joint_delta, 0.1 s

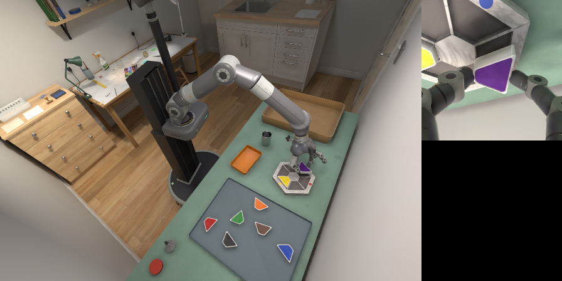R joints -8 47 -8 80 -26 45 -48, 780 -28 77, 27 -23 -93, 64 76 0, 42, tips 0 -34 176, 30 105 171, 0 32 178, -30 106 170. Torso joints 720. Base. Camera 693 -658 987, -38 53 -76, 89 42 -15

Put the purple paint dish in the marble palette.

R505509504504505483505485t500503499i500500500m500493498r500500500 B500500500
